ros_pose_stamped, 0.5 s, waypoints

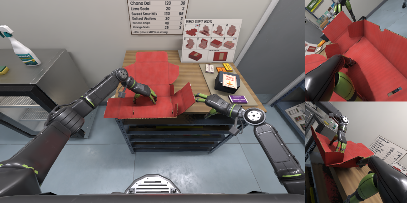R 460 -244 922, 37 38 -85, 59 61 53, 96, tips 15 -12 123, 24 106 124, 6 106 125, -10 40 66, -22 39 60. L 544 43 865, 2 -3 -100, 0 100 -3, 96, tips 15 13 122, 21 -104 125, 4 -106 125, -13 -107 121, -28 -104 102. Base. Head 0 52. Camera 94 -1 1437, 62 0 -78, -1 -100 0
right_pose: {position: {x: 0.4597, y: -0.2439, z: 0.9223}, orientation: {x: 0.362, y: 0.890, z: 0.258, w: 0.104}}
right_gripper: {position: 0.0960}
right_thumb: {thumb_x: 0.0150, thumb_y: -0.0124, thumb_z: 0.1229}
right_index: {index_x: 0.0236, index_y: 0.1058, index_z: 0.1243}
right_middle: {middle_x: 0.0060, middle_y: 0.1063, middle_z: 0.1252}
right_ring: {ring_x: -0.0103, ring_y: 0.0398, ring_z: 0.0661}
right_little: {little_x: -0.0216, little_y: 0.0392, little_z: 0.0596}
left_pose: {position: {x: 0.5438, y: 0.0426, z: 0.8648}, orientation: {x: 0.001, y: 1.000, z: -0.017, w: 0.008}}
left_gripper: {position: 0.0960}
left_thumb: {thumb_x: 0.0150, thumb_y: 0.0129, thumb_z: 0.1219}
left_index: {index_x: 0.0207, index_y: -0.1043, index_z: 0.1247}
left_middle: {middle_x: 0.0037, middle_y: -0.1063, middle_z: 0.1253}
left_ring: {ring_x: -0.0126, ring_y: -0.1066, ring_z: 0.1214}
left_little: {little_x: -0.0282, little_y: -0.1045, little_z: 0.1022}
base: {forward: 0.0000, left: 0.0000, turn_left: 0.000}
head: {pan: -0.006, tilt: 0.901}

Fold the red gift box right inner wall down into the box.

right_pose: {position: {x: 0.4582, y: -0.2266, z: 0.9288}, orientation: {x: 0.452, y: 0.851, z: 0.255, w: 0.074}}
right_thumb: {thumb_x: 0.0156, thumb_y: -0.0122, thumb_z: 0.1229}
right_index: {index_x: 0.0238, index_y: 0.1077, index_z: 0.1233}
right_middle: {middle_x: 0.0062, middle_y: 0.1063, middle_z: 0.1255}
right_ring: {ring_x: -0.0104, ring_y: 0.0398, ring_z: 0.0661}
right_little: {little_x: -0.0210, little_y: 0.0381, little_z: 0.0585}
left_pose: {position: {x: 0.5403, y: 0.0451, z: 0.8473}, orientation: {x: 0.005, y: 1.000, z: -0.006, w: -0.001}}
left_gripper: {position: 0.0881}
left_thumb: {thumb_x: 0.0126, thumb_y: 0.0080, thumb_z: 0.1226}
left_index: {index_x: 0.0207, index_y: -0.1054, index_z: 0.1245}
left_middle: {middle_x: 0.0056, middle_y: -0.1023, middle_z: 0.1271}
left_ring: {ring_x: -0.0125, ring_y: -0.1060, ring_z: 0.1214}
left_little: {little_x: -0.0280, little_y: -0.1041, little_z: 0.1018}
base: {forward: 0.0000, left: 0.0001, turn_left: 0.000}
